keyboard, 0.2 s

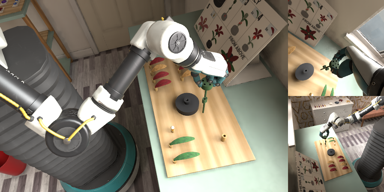R 106 487 380, 1 100 -2, 99 0 16, 22, tips 15 28 124, 24 65 126, 6 66 125, -10 42 56, -22 42 51. Base. Camera 712, -13 80 58, 99 16 0

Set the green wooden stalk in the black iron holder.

> a18 r4 w22 e9 l1 x15
